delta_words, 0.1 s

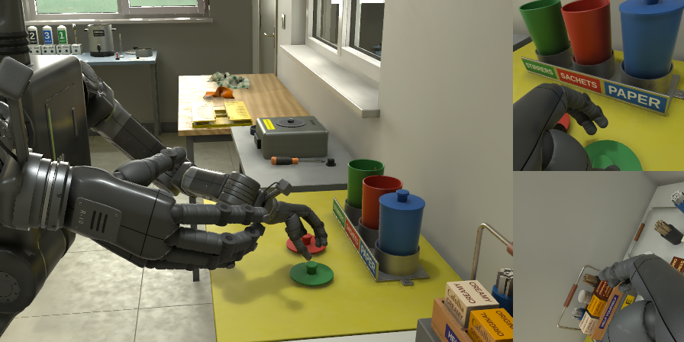R -43 202 510, 65 8 75, 69 34 -64, 96, tips 15 -12 123, 21 106 124, 4 106 125, -13 107 122, -28 104 102. L 124 588 1119, 47 86 -20, -57 12 -82, 42, tips 15 -18 125, 24 -75 126, 6 -75 125, -10 -40 66, -21 -39 59. Base. Camera 662, 0 34 94, 100 0 0

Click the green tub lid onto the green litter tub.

R right 0 tipaway 0 L left 4 down 9 near 1 tipaway 0 open 1t500500500i500500500m500500500r500500500l500500500 B500500500
